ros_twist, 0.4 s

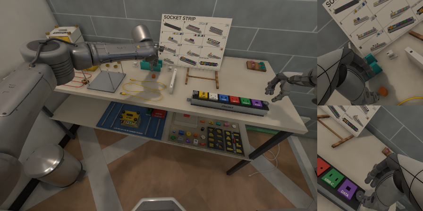R 536 -512 958, 0 0 -100, 98 -18 0, 28, tips 15 28 134, 25 73 136, 7 73 135, -11 43 71. L 824 6 931, 0 0 -100, -97 25 0, 35, tips 14 -25 134, 25 -76 136, 7 -76 135, -11 -43 72. Base. Camera 134 -5 1369, 66 -2 -75, -3 -100 0

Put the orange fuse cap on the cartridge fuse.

right_twist: {linear: {x: 0.000, y: 0.000, z: 0.000}, angular: {x: 0.00, y: 0.00, z: 0.00}}
right_gripper: {position: 0.028}
right_thumb: {thumb_x: 0.000, thumb_y: 0.000, thumb_z: 0.000}
right_index: {index_x: 0.000, index_y: 0.000, index_z: 0.000}
right_middle: {middle_x: 0.000, middle_y: 0.000, middle_z: 0.000}
right_ring: {ring_x: 0.000, ring_y: 0.000, ring_z: 0.000}
left_twist: {linear: {x: 0.001, y: 0.001, z: -0.068}, angular: {x: 0.00, y: 0.00, z: 0.00}}
left_gripper: {position: 0.035}
left_thumb: {thumb_x: 0.000, thumb_y: 0.000, thumb_z: 0.000}
left_index: {index_x: 0.000, index_y: 0.000, index_z: 0.000}
left_middle: {middle_x: 0.000, middle_y: 0.000, middle_z: 0.000}
left_ring: {ring_x: 0.000, ring_y: 0.000, ring_z: 0.000}
cmd_vel: {linear: {x: 0.000, y: 0.000}, angular: {z: 0.000}}
